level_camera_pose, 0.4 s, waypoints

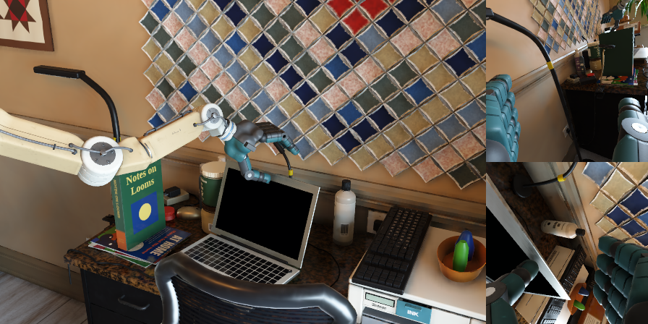R 87 617 1518, 73 61 30, 56 -79 23, 90, tips 0 -59 181, 43 57 183, 14 57 183, -14 57 183, -43 57 183. L -932 721 1928, 100 7 4, 3 21 -98, 156, tips 0 97 180, 43 -93 183, 14 -93 183, -14 -93 183, -43 -93 183. Camera 1716, 0 38 93, 100 1 0
R522654629573561530556421523090t500500500i500500500m500500500r500500500l500500500 L267680732600507504503521402156t500500500i500500500m500500500r500500500l500500500

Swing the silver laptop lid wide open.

R523655631575559530555419522092t500499500
